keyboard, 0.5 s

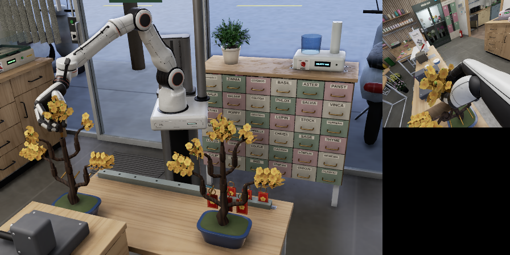R -544 605 1370, 45 62 -64, -85 8 -52, 7, tips 21 50 177, 34 77 178, 9 80 178, -14 61 79, -31 59 71. Base. Camera 1033, -2 43 90, 100 6 0

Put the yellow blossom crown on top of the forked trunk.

> a1 f5 s1 q1 x7
